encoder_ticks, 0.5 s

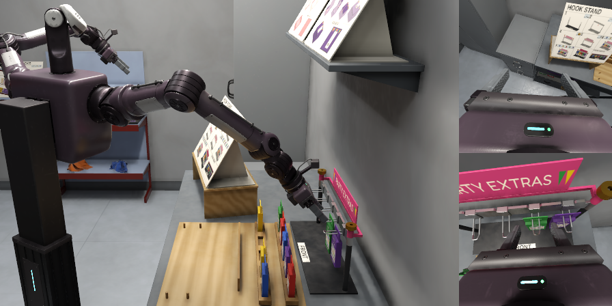R joints 32 113 -81 83 -16 -5 137, 281 -822 192, 33 -56 -76, -86 -50 0, 63. L joints 143 59 -121 96 -54 31 97, 586 221 510, 48 -50 -72, -72 -69 0, 110. Torso joints 850. Base. Camera -929 -1208 827, 81 48 -33, 51 -86 0
2412,3334,1129,2994,1866,1991,3608,63,3679,2714,666,3146,1438,2406,3150,110,850,0,0,2048

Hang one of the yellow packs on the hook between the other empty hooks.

2414,3419,1168,3240,1813,1844,3678,74,3678,2713,666,3146,1439,2405,3150,110,850,0,0,2048
